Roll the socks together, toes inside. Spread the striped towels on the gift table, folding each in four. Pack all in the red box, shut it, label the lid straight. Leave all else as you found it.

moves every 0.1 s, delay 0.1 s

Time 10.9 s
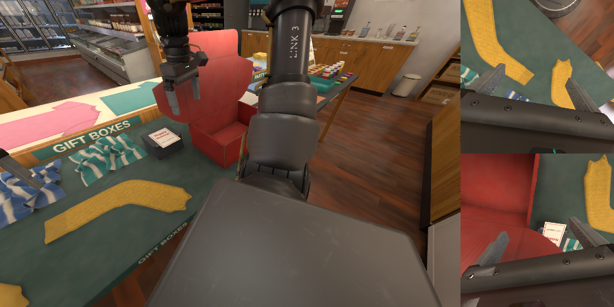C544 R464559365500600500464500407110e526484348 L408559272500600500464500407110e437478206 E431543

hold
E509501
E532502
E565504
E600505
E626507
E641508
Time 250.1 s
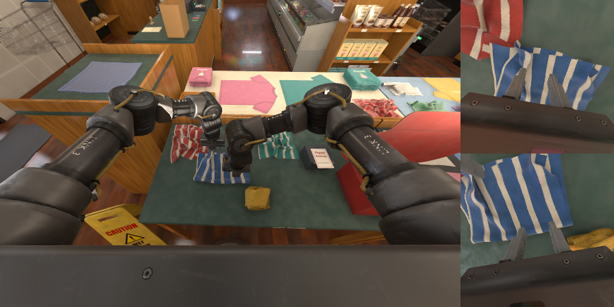C555 R504658332496597526600505496040e560565326 L479663362501600503600500495040e437567326 E500554

R461527499503500496500 L516519505
R471520500 L512514503
R485510501502500499500 L506507502
R495504500
hold
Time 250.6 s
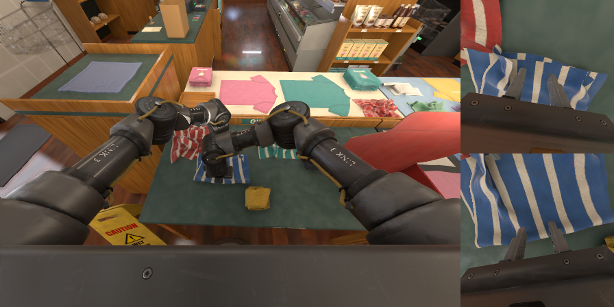C555 R488670331502595530600500496040e539575321 L486671365501600503600500495040e449573323 E500554

hold
hold
R499504500 L499503500
R499507500 L499506501
R499510499 L500509500
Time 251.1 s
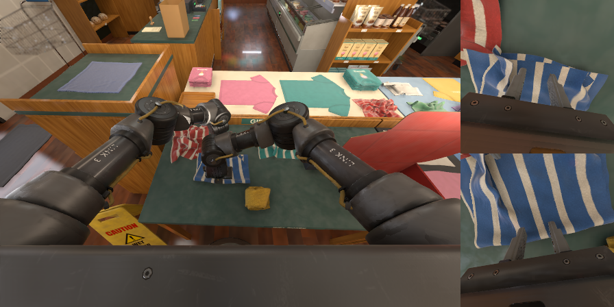C555 R488671331501595531600500496040e539575321 L486672365501600503600500495040e449573323 E500554

R499509499 L500508501
R499506499 L500506500
hold
R500500500
hold
hold
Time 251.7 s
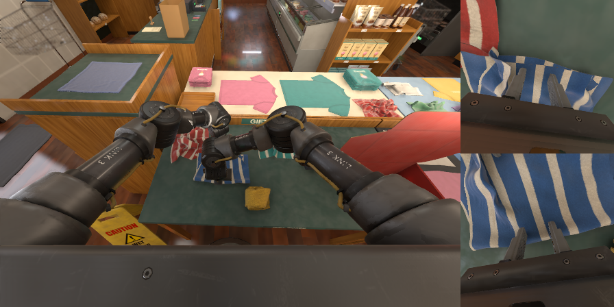C555 R487674331501595531600500496040e538578320 L486675365501600503600500495040e450576322 E500554

R500502500 L500502500
R500504500 L500504500
R500506500e498501499 L500505499
R500505500 L500504500
R500503500 L500503500
hold
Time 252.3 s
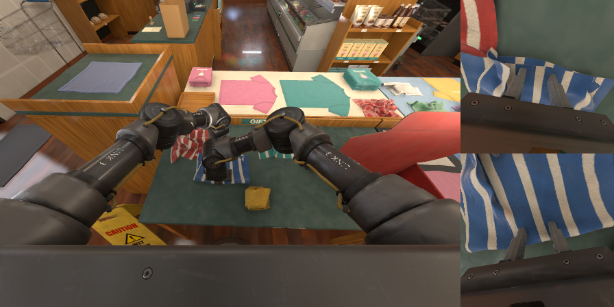C555 R487676331501595531600500496040e538578319 L486676365501600503600500495040e451577322 E500554

hold
hold
R500501500500500500496 L500501500500500500496
hold
R500501500500500500496 L500501500500500500496
R500501500500500500496 L500501500500500500496
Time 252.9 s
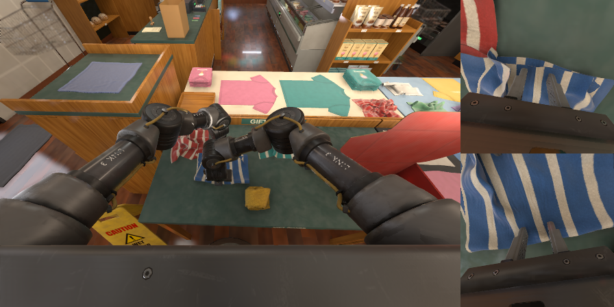C555 R487676331501595531600500496036e538578320 L486676365500600504600500495035e451577322 E500554

hold
R500501500499500500496 L500501500500500500496
hold
R500501501500500500496 L500501500500500500496
hold
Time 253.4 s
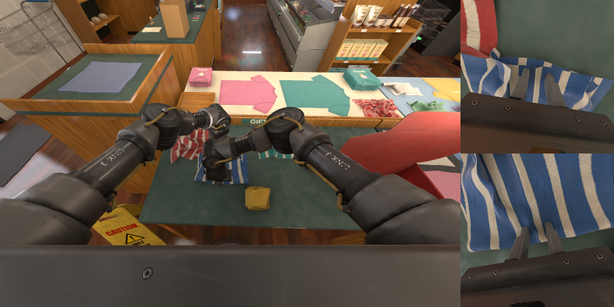C555 R487676331501595530600500496025e538578320 L486676365500600504600500495025e451577322 E500554

R500501500500500500496 L500501500500500500496
hold
R501501500500500500496 L500501500500500500496
hold
R500501500500500500496 L500501500500500500496
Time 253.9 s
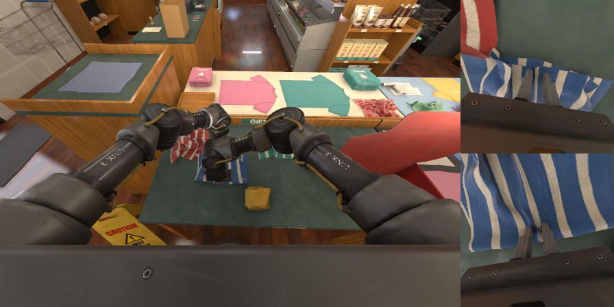C555 R487676331501595531600500496018e538578320 L486676365500600504600500495017e451577322 E500554

hold
R500501500500500500496 L500501500500500500496
hold
R500501500499500500497 L500501500500500500497
hold
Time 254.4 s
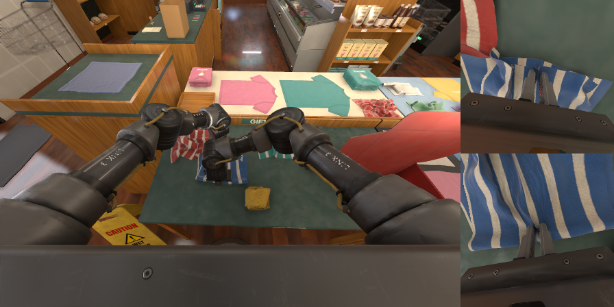C555 R487676331501595531600500496007e538578320 L486676365500600504600500495004e451577322 E500554

R500502500500500500497 L500501500499500500497
hold
hold
hold
hold
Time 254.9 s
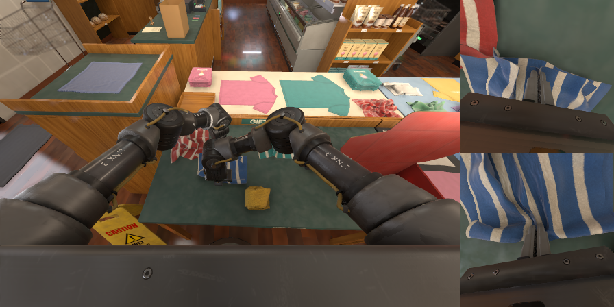C555 R487676331501595531600500496002e538578320 L486676365500600503600500495002e452577322 E500554

L500501500500500500506
hold
hold
hold
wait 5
L500501500500500500537
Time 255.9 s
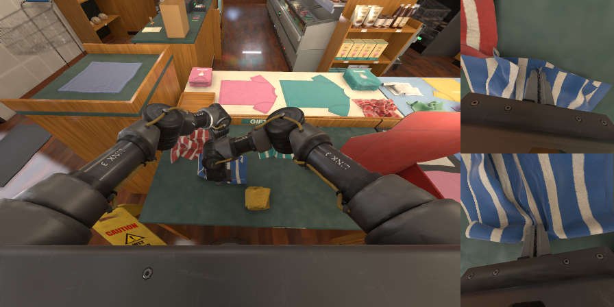C555 R487676331501595531600500496002e538578320 L486676365500600503600500495003e452577322 E500554

hold
hold
hold
hold
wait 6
L500501501e499507497
